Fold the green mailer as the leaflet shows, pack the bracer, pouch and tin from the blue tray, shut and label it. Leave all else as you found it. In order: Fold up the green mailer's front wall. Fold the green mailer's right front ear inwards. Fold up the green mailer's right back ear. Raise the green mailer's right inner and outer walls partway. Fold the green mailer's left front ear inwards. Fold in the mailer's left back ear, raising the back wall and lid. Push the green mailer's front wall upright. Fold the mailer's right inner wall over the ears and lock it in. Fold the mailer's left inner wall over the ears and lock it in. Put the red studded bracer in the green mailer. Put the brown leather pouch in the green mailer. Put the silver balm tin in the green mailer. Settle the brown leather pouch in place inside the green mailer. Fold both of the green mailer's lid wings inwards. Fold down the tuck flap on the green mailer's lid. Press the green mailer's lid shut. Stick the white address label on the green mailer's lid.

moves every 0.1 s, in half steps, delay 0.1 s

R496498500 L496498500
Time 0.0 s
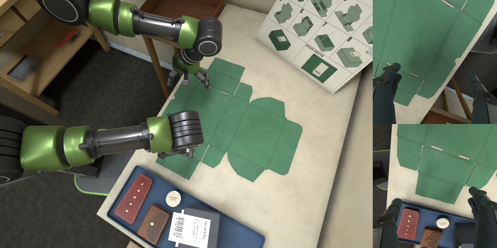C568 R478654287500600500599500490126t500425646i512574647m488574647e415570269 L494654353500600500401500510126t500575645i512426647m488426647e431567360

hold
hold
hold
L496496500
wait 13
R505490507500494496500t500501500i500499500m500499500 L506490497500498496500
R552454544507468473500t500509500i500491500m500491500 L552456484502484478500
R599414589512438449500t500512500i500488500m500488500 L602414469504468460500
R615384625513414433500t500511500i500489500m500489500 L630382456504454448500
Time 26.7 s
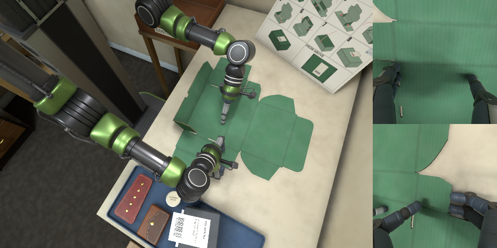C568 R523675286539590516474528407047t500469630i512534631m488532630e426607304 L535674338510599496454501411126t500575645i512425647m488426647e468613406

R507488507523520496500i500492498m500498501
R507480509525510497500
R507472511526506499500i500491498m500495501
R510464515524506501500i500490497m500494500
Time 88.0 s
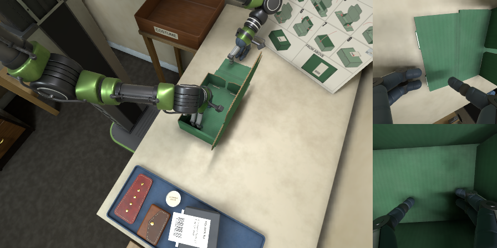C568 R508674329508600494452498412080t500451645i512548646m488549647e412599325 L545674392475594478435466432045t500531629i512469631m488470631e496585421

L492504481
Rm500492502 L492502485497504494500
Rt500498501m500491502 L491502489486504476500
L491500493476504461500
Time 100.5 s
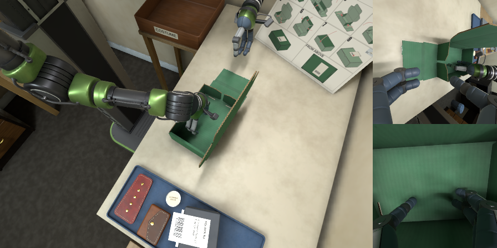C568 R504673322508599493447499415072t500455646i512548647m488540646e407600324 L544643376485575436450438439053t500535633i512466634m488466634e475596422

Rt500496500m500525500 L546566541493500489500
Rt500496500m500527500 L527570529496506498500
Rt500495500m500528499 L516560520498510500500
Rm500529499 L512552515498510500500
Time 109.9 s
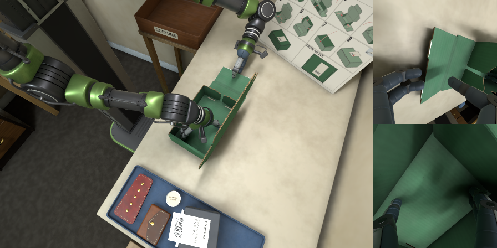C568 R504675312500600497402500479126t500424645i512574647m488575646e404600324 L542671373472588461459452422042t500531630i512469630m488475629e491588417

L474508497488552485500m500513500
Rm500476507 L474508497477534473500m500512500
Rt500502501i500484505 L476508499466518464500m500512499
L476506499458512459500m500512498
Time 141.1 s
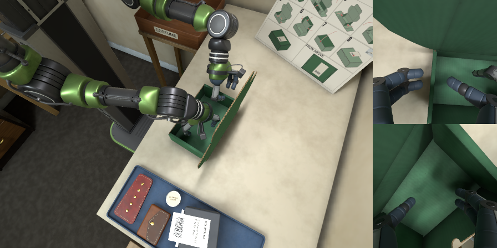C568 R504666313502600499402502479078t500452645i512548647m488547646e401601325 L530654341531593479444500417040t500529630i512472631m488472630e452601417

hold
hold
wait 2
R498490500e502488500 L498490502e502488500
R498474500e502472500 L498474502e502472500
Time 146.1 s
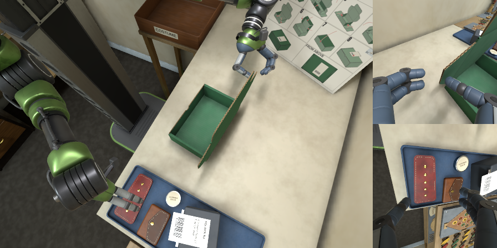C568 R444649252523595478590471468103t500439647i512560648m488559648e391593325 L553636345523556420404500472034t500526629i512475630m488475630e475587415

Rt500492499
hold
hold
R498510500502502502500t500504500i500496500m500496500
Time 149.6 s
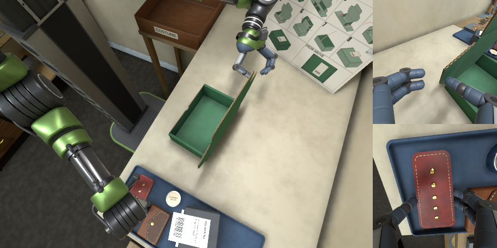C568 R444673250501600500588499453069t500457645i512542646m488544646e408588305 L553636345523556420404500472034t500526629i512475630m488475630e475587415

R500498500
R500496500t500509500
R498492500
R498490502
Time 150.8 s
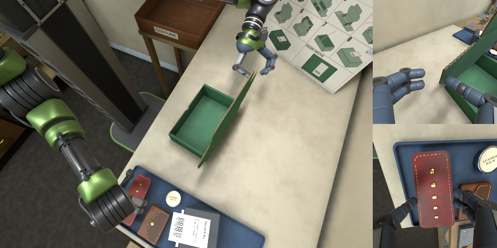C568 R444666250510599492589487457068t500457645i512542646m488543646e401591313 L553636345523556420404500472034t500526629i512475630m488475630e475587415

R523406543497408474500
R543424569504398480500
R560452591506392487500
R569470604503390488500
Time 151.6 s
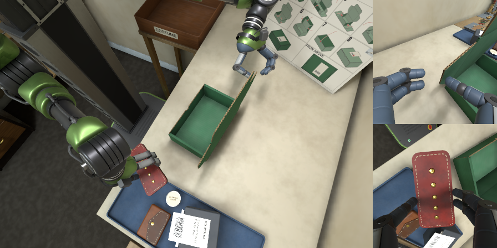C568 R462647275529594518573467559068t500457645i512542646m488543646e389593327 L553637345523556420404500472034t500526629i512475630m488475630e475587415

R583500608489388493500
R583504604485390494500
R586508600482394496500
R588510598480396496500
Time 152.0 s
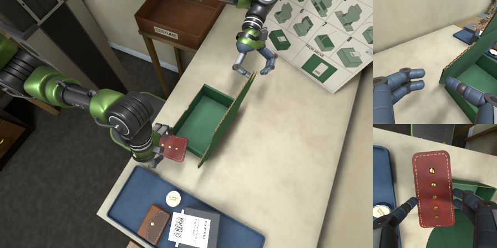C568 R474647291518595527526469591068t500457645i512542646m488543646e389593327 L553636345523556420404500472034t500526629i512475630m488475630e475587415

R588512592478402498500
R588512582476406495500
R589514572474412495500
R588516564472416495500
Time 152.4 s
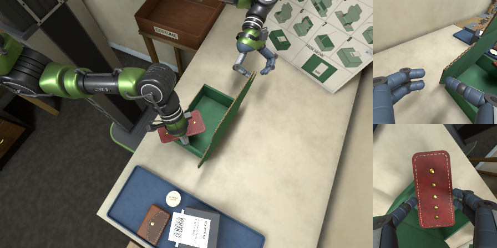C568 R488649307504598521468481593068t500457645i512542646m488543646e396592326 L553636345523556420404500472034t500526629i512475630m488475630e475587415

R584516558472422495500
R573516548474430495500
R549510532484454496500
R525504515492476495500
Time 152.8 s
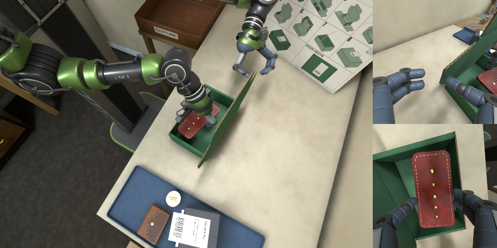C568 R505652319499600503423497564068t500457645i512542646m488543646e405591327 L553637345523556420404500472034t500526629i512475630m488475630e475587415

hold
hold
hold
hold
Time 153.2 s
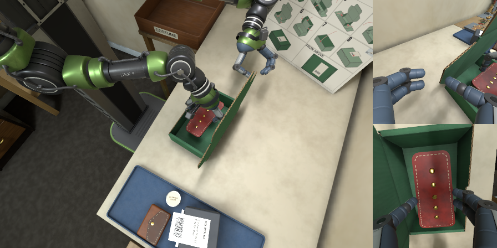C568 R508653321500600500417500555068t500457645i512542646m488543646e407591327 L553636345523556420404500472034t500526629i512475630m488475630e475587415

hold
hold
R496498502
hold
hold
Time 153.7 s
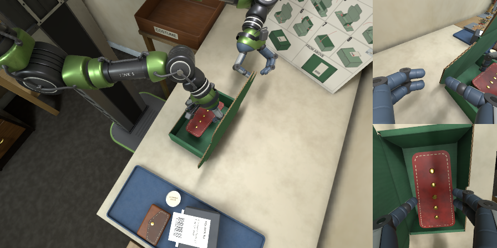C568 R508653321500600500417500556068t500457645i512542646m488543646e407591327 L553637345523556420404500472034t500526629i512475630m488475630e475587415

hold
hold
R500516496
R503534494
R505548492
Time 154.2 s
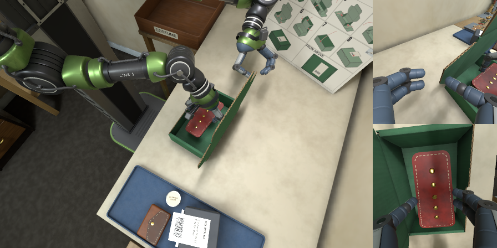C568 R508654320500600500417500556068t500457645i512542646m488543646e407591327 L553636345523556420404500472034t500526629i512475630m488475630e475587415

R507552493500500500500
R505562494
R500568496
R498562500
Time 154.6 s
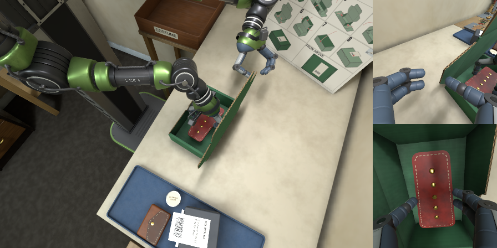C568 R509664319500600500417500556068t500457645i512542646m488543646e409591327 L553637345523556420404500472034t500526629i512475630m488475630e475587415

R496548500
R498530500
R498518500t500506500i500495500m500494500
R498508500t500502500i500498500m500498500
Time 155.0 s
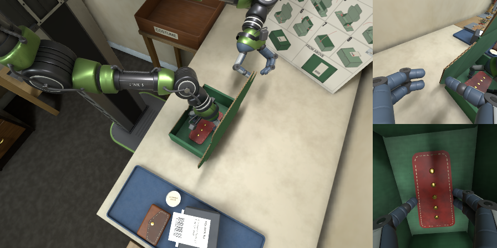C568 R509672319500600500417500556068t500457645i512542646m488543646e412590327 L553636345523556420404500472034t500526629i512475630m488475630e475587415

Rt500499500i500501500m500501500
Rt500498500i500502500m500502500
Rt500497500i500504500m500504500
Rt500496500i500505500m500505500
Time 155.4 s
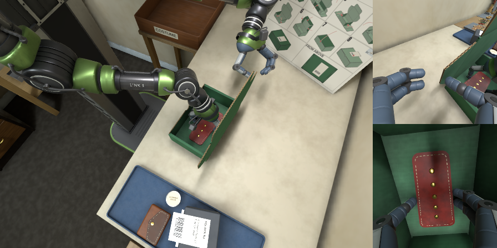C568 R509673319500600500417500556071t500455645i512543646m488544646e412590327 L553637345523556420404500472034t500526629i512475630m488475630e475587415

Rt500496500m500503500
hold
R498496500
R498488500
R498474500
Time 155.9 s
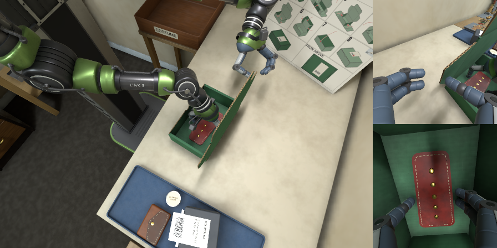C568 R509673319500600500417500556079t500451645i512547646m488548647e412590327 L553637345523556420404500472034t500526629i512475630m488475630e475587415

R498454500
R498436500
R498426500
R494422497502504498500t500496500i500504500m500504500
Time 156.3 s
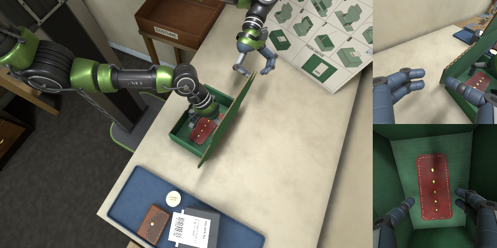C568 R509667319500600500417500556079t500451645i512547646m488548647e410590327 L553637345523556420404500472034t500526629i512475630m488475630e475587415

R479434488519528490500t500495500i500506500m500505500
R460448476540556480500m500505500
R445462466555578472500
R442466463560588468500
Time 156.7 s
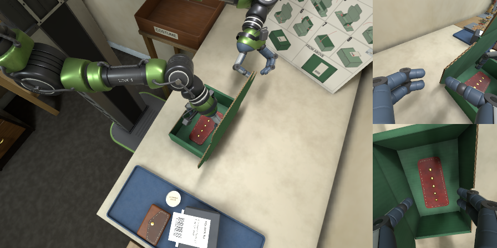C568 R507655318506599509425498566087t500447645i512552646m488552647e404592326 L553637345523556420404500472034t500526629i512475630m488475630e475587415

R440468463562592467500t500499500
R440470463562594467500
R442472461562596465500
R444476460560596464500
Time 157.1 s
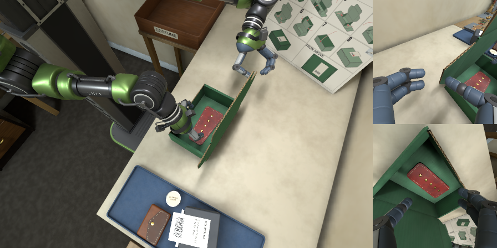C568 R498649312537587533467479592089t500446645i512553646m488553647e387593327 L553636345523556420404500472034t500526629i512475630m488475630e475587415

R444482458560598464500
R443486453560598464500
R445490450560600464500
R448492446560600464500
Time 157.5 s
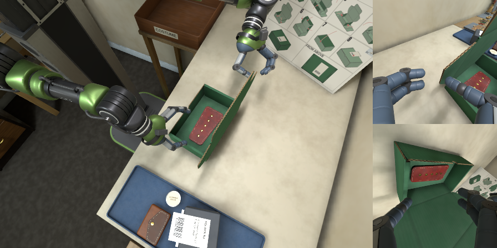C568 R489645305572563529512448584090t500446645i512553646m488553647e371590334 L553636345523556420404500472034t500526629i512475630m488475630e475587415

R452496446560600464500
R456500447560600464500
R458502447560602464500
R462502445560602464500
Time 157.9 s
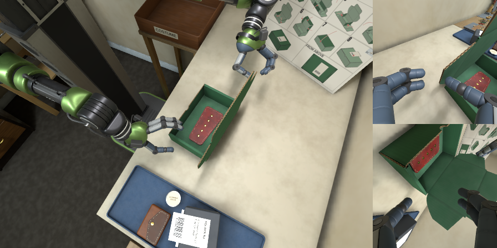C568 R482644296590543503536421550090t500446645i512553646m488553647e361587340 L553636345523556420404500472034t500526629i512475630m488475630e475587415

R464504444558602464500
R468504444558600464500
R470504440558600464500
R473502439558600464500
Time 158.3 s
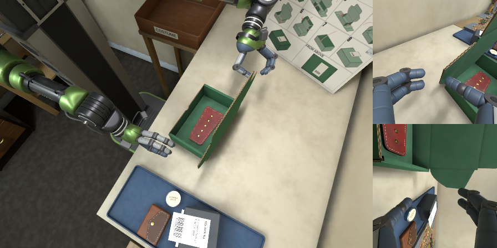C568 R475645284584530455529405491090t500446645i512553646m488553647e358586341 L553636345523556420404500472034t500526629i512475630m488475630e475587415

R477502437558600464500
R479500437558598466500
R483500438556596466500
R483500436556594466500
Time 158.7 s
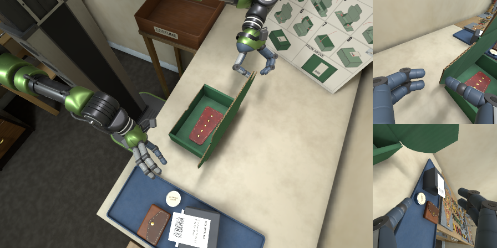C568 R471645273555536425491413452090t500446645i512553646m488553647e361588338 L553636345523556420404500472034t500526629i512475630m488475630e475587415

R487500436556592466500
R489500436556592466500
R489500436554590468500
R489500434554588468500
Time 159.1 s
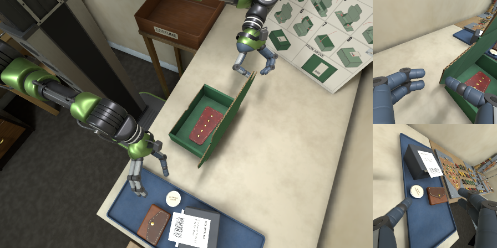C568 R468646262520555419445438444090t500446645i512553646m488553647e371590336 L553636345523556420404500472034t500526629i512475630m488475630e475587415

R489498434552584467500
R489498436552582469500
R489498438550578469500
R488500440548576469500
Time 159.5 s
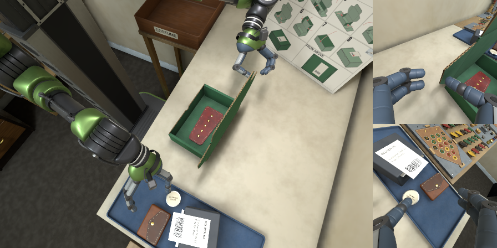C568 R466646251495578437412466466090t500446645i512553646m488553647e384592331 L553636345523556420404500472034t500526629i512475630m488475630e475587415

R488500440547574471500
R488500440545572471500
R488500442545568473500
R488500444543566473500
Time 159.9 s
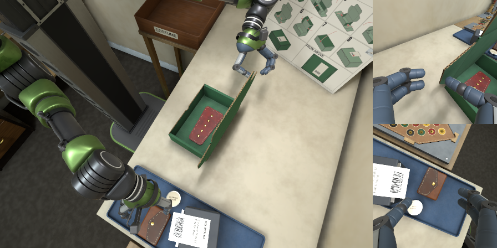C568 R464647241488593466401488502090t500446645i512553646m488553647e393592323 L553636345523556420404500472034t500526629i512475630m488475630e475587415

R488500446541562472500
R489500453537556476500
R491500469526538483500
R496498485513520491500
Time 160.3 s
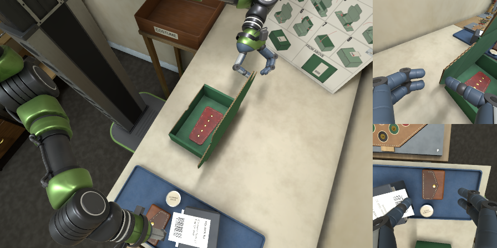C568 R463648233495600491406498534090t500446645i512553646m488553647e399591313 L553636345523556420404500472034t500526629i512475630m488475630e475587415

hold
R498498502
hold
hold
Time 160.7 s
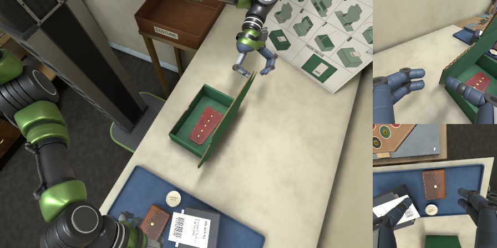C568 R462648230500600501411500546090t500446645i512553646m488553647e400591311 L553636345523556420404500472034t500526629i512475630m488475630e475587415

hold
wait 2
R500498504
hold
hold
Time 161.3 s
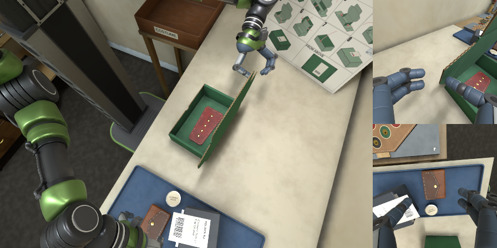C568 R462648231500600500411500545090t500446645i512553646m488553647e399591311 L553636345523556420404500472034t500526629i512475630m488475630e475587415

hold
hold
R493532491t500501500i500499500m500499500
R488566481
R483590474
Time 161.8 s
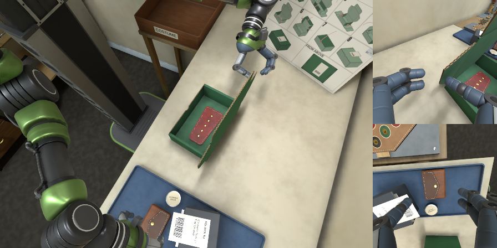C568 R462649230500600500411500545090t500446645i512553646m488553647e400591311 L553636345523556420404500472034t500526629i512475630m488475630e475587415

R483594474t500501500m500499500
R488580483
R495564493
R502546504
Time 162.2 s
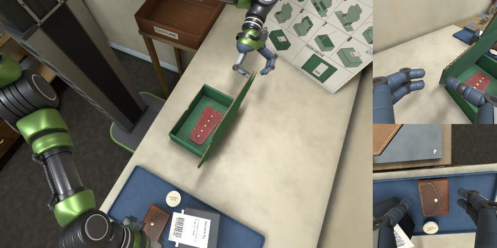C568 R460664226500600501411500545088t500447645i512552646m488552647e401590307 L553636345523556420404500472034t500526629i512475630m488475630e475587415

R505536513
R506524517
R506516517t500505500i500495500m500496500
Rt500511500i500488500m500489500
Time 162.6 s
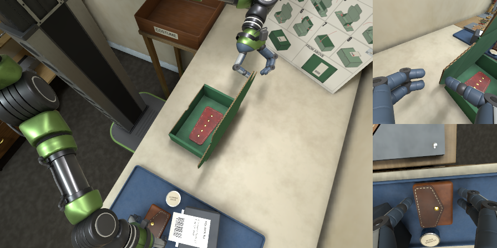C568 R460672227500600500411500545088t500447645i512552646m488552647e402589306 L553636345523556420404500472034t500526629i512475630m488475630e475587415

Rt500504500i500497500m500497500
Rt500507500i500495500m500495500
Rt500510500i500493500m500494500
Rm500493500
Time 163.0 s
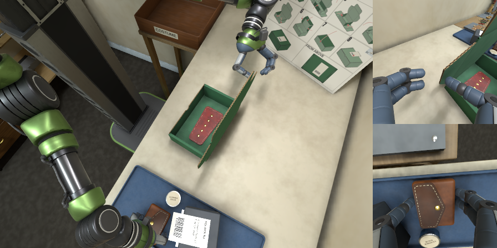C568 R461673228500600500411500545076t500453645i512546646m488546647e402590306 L553636345523556420404500472034t500526629i512475630m488475630e475587415

R498498502t500512499i500489500m500489500
R494492503
R489482507t500512499i500489499
R485470508t500511499
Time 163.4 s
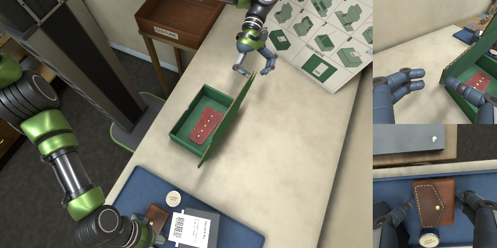C568 R461672229500600500411500545071t500456645i512544647m488544647e402590307 L553637345523556420404500472034t500526629i512475630m488475630e475587415

R481462510
R481450510
R482438514500498500500
R493414527500484500500
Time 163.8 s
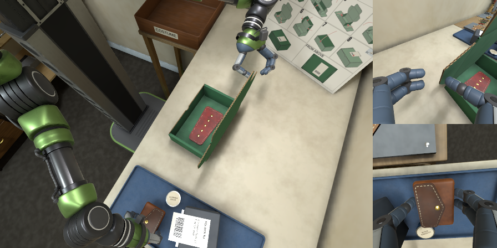C568 R458666230500600500411500545070t500456645i512543646m488543647e399591310 L553636345523556420404500472034t500526629i512475630m488475630e475587415

R501400548500468502500
R515412582498454502500
R523438617498450502500
R529464642498448502500
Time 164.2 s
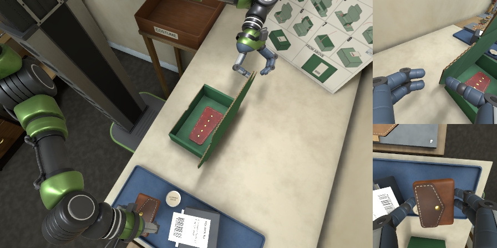C568 R458652237500600499405500532070t500456645i512543646m488543647e396592317 L553636345523556420404500472034t500526629i512475630m488475630e475587415

R532478652498448502500
R537486655500446502500
R543492654500446500500
R552496651500446500500
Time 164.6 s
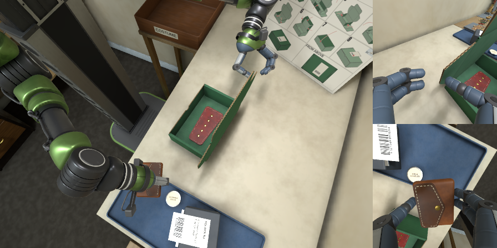C568 R465647265499600497400498497070t500456645i512543646m488543647e389593328 L553636345523556420404500472034t500526629i512475630m488475630e475587415

R558500647500446498500
R567502642500446498500
R575506637500446498500
R585510628498448498500
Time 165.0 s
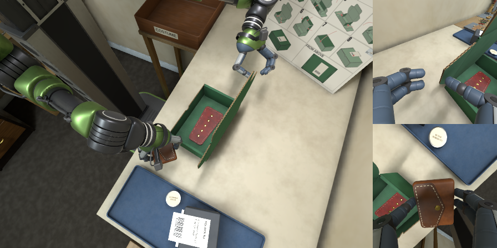C568 R475647289500600495406498466070t500456645i512543646m488543647e384592330 L553636345523556420404500472034t500526629i512475630m488475630e475587415

R589512622498450498500
R592514611500450496500
R594516601500452496500
R595516591500454496500
